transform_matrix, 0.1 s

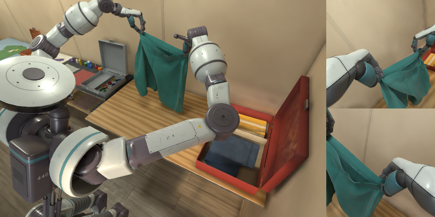R 864 -180 503, 12 35 -93, 95 25 21, 0, tips 17 55 150, 30 69 155, 5 70 154. L 833 112 609, 17 -20 -96, -91 35 -24, 0, tips 11 -59 148, 28 -62 152, 5 -74 156. Base. Camera -77 -621 1006, 62 41 -67, 51 -86 -4
right matrix: -0.304 0.945 0.118 0.864 0.905 0.248 0.346 -0.180 0.298 0.211 -0.931 0.503; gripper: 0.000; thumb: 0.017 0.055 0.150; index: 0.030 0.069 0.155; middle: 0.005 0.070 0.154
left matrix: -0.383 -0.907 0.173 0.833 -0.915 0.348 -0.203 0.112 0.124 -0.236 -0.964 0.609; gripper: 0.000; thumb: 0.011 -0.059 0.148; index: 0.028 -0.062 0.152; middle: 0.005 -0.074 0.156
base: 0.000 0.000 0.000

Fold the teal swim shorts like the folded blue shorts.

right matrix: -0.237 0.957 0.164 0.871 0.944 0.187 0.272 -0.191 0.230 0.219 -0.948 0.512; thumb: 0.025 0.083 0.137; index: 0.029 0.044 0.143; middle: 0.006 0.057 0.148
left matrix: -0.295 -0.933 0.204 0.844 -0.951 0.267 -0.153 0.118 0.089 -0.239 -0.967 0.601; thumb: 0.025 -0.084 0.137; index: 0.029 -0.045 0.144; middle: 0.006 -0.057 0.148
